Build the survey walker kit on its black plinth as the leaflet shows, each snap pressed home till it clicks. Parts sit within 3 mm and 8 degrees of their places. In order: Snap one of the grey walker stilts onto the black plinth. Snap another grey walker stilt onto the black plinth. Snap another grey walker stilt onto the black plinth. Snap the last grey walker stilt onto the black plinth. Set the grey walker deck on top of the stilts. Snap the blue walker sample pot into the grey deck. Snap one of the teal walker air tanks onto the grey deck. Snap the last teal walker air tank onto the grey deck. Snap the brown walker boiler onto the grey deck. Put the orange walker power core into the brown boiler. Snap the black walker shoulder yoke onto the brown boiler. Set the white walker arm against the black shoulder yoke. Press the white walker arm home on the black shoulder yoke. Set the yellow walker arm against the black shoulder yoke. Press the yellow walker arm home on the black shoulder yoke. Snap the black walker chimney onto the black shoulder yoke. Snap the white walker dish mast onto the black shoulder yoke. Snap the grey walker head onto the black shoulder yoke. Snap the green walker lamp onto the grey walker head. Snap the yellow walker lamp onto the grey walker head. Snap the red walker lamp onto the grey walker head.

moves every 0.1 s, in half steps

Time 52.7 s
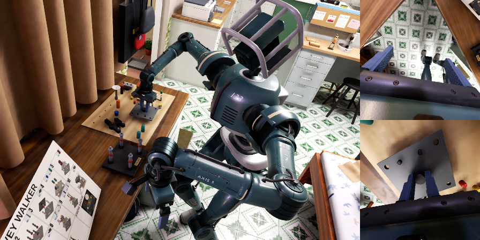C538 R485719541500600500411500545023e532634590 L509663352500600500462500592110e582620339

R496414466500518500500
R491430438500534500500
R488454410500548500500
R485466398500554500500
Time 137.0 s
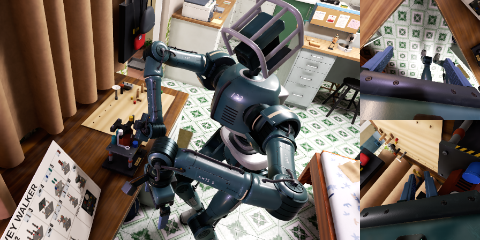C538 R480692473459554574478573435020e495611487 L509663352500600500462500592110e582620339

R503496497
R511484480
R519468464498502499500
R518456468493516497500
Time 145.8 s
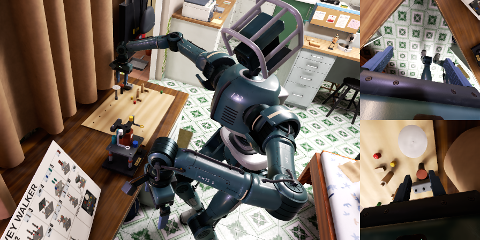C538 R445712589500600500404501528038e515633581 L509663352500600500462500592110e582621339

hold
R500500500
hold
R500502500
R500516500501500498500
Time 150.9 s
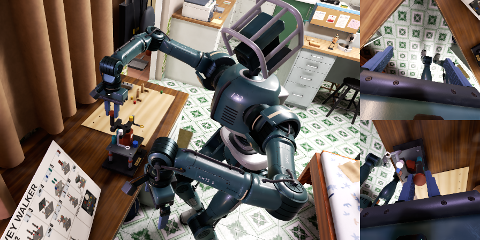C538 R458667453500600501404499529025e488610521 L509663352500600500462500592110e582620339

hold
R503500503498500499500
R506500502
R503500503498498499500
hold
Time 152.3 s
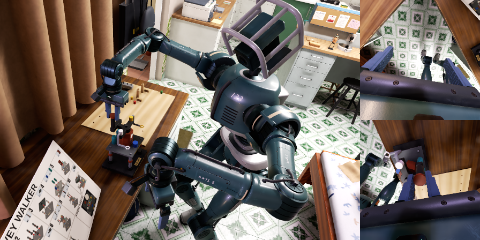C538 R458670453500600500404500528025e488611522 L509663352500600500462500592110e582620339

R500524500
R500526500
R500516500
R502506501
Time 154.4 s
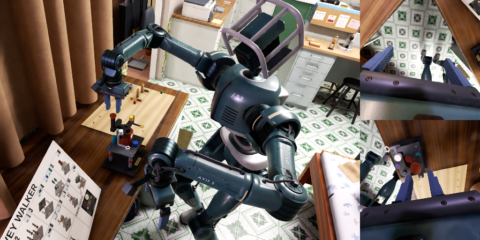C538 R458663459500600500404500528033e489608525 L509663351500600500462500592110e582621339

R483506597
R484530600
R485542598
R485542596
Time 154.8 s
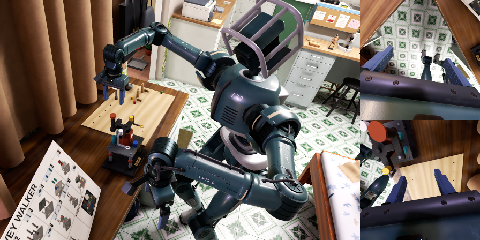C538 R454669481501600500404500528061e492612543 L509663352500600500462500592110e582620339

R485540598e523522570
R485542598e527518565
R485540598
R485540596
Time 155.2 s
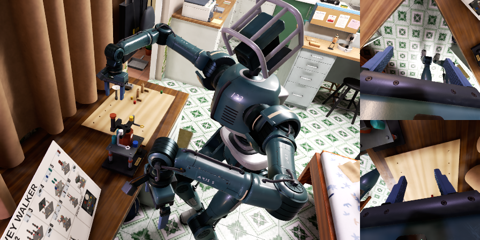C538 R451678502501600500404501528061e497617558 L509663352500600500462500592110e582620339

R486540597
R485542598
R483540597
R485542598
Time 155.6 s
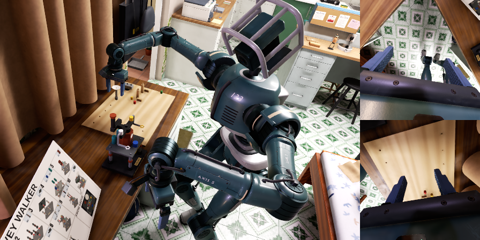C538 R448687523501600500404501528061e504624570 L509663352500600500462500592110e582620339

R483540597e528518533
R483540597e529510528
R483540597502500501500
R486540597
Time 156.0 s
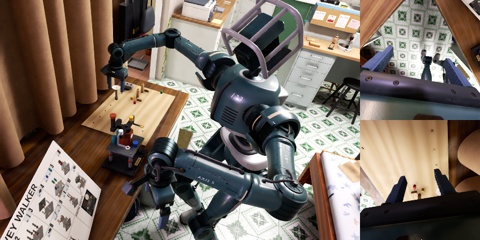C538 R445696544501600500404501528061e510627576 L509663351500600500462500592110e582621339

R485540598
R485540598
R486538591
R486536581
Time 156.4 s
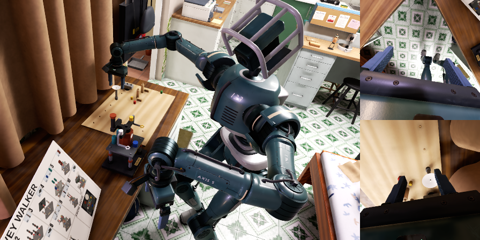C538 R442704565501600500404501528061e513631579 L509663352500600500462500592110e582621339

R488528565
R492520548
R496510525
hold
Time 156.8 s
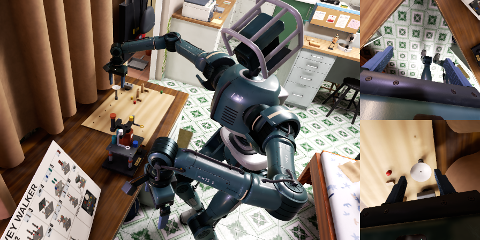C538 R440708574501600501404501528061e512633578 L509663352500600500462500592110e582621339

hold
hold
R498516499
R497532497
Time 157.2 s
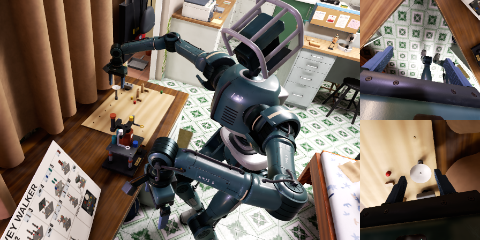C538 R440710573501600501404500528061e512633578 L509663352500600500462500592110e582621339

R497534497
R498526499e489502494
R500514500e495498496
Re496498499
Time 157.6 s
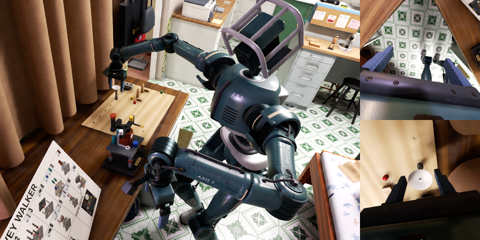C538 R440715573501600501404500528061e510634576 L509663352500600500462500592110e582620339

hold
R500500500500500500460
R500500500500500500460
R500500500500500500460
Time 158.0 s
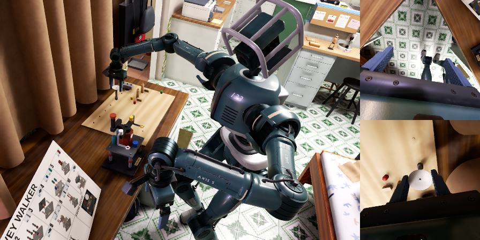C538 R440715573501600501404500528047e510634576 L509663352500600500462500592110e582620339

R500500500500500500460
R500500500500500500490
R500500500500500500490
R500500500500500500490
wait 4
R500472500
R502444494
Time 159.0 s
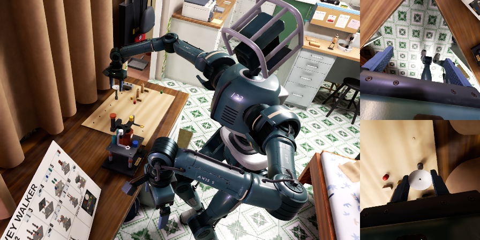C538 R440713573501600501404500528046e510633577 L509663352500600500462500592110e582620339

R508430468
R513432439
R517440416
R519448403
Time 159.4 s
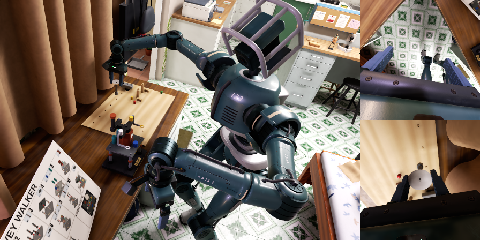C538 R442698561500600501404500528046e513630579 L509663352500600500462500592110e582620339

R522454400e493480492
R522456400
R522454400
R522456400
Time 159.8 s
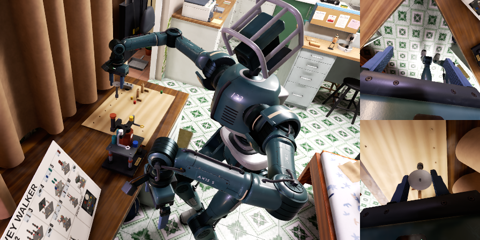C538 R447688539500600501404500528046e511626577 L509663352500600500462500592110e582620339

R522456400
R522456400
R521456401e470472463
R521456401e468468456
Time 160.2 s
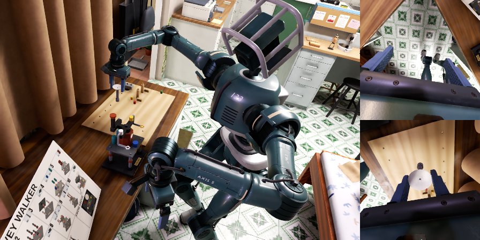C538 R451679518500600501404500528046e505622570 L509663352500600500462500592110e582620339

R521456401e468466451
R522456400e467468445
R522456400498498499500e468468438
R522456400e470468435
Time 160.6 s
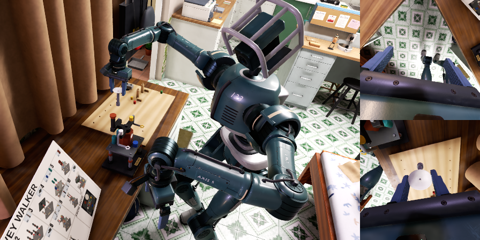C538 R456669496501600501404501528046e498614558 L509663352500600500462500592110e582620339

R519456400e474468430
R521458401e477470427
R521462404e481472425
R519470413
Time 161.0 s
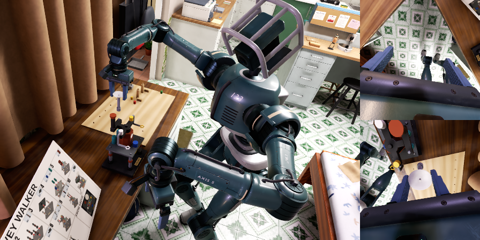C538 R460660474501600501404501527046e492608542 L509663352500600500462500592110e582620339

R513496439
R506520467
R501520486
hold
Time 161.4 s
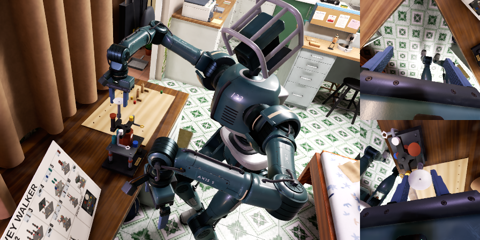C538 R462661465501600500404501527046e490608534 L509663352500600500462500592110e582620339

hold
hold
R500502503499500502500
R499506504
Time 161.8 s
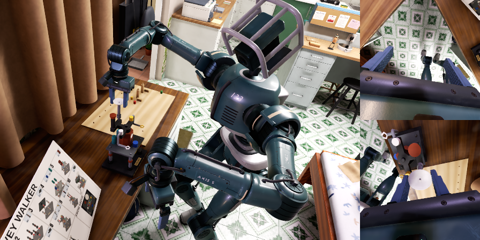C538 R462662465500600500404500527046e491608535 L509663352500600500462500592110e582620339

R500508503
R500510500
R500514500
R500518500
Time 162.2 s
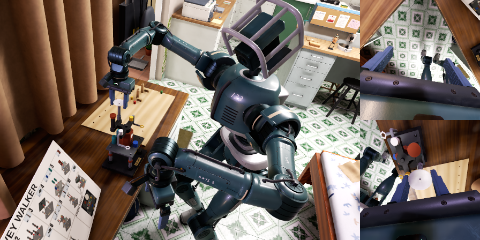C538 R462664465500600500404500527046e490608535 L509663352500600500462500592110e582620339

R499518502
hold
hold
R500512500
R500520500
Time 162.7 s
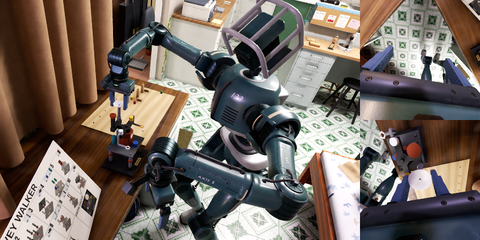C538 R462665466500600500404500527046e490609535 L509663352500600500462500592110e582620339

R500524500
R499526502
R499518502
R499508502
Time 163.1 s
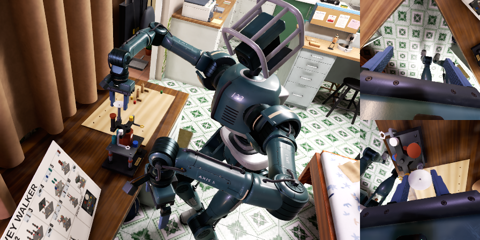C538 R462665465500600499404500527046e490610535 L509663352500600500462500592110e582620339

R499500502
R500492500e503490500
R500490500e504488501
R500492500
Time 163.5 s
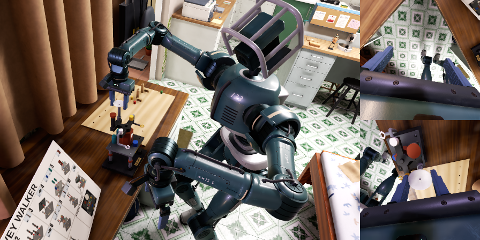C538 R462664466500600500404500527046e490609535 L509663352500600500462500592110e582620339

hold
hold
R500502500
R500506500500500500510
R500504500500500500509
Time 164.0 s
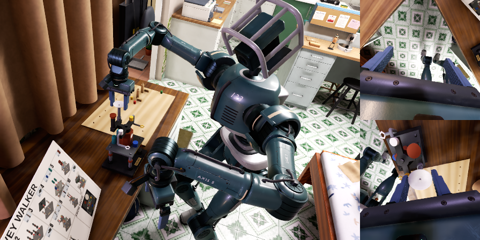C538 R462665465500600500404500527053e490609535 L509663352500600500462500592110e582620339

hold
hold
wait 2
R499476504
R498454512
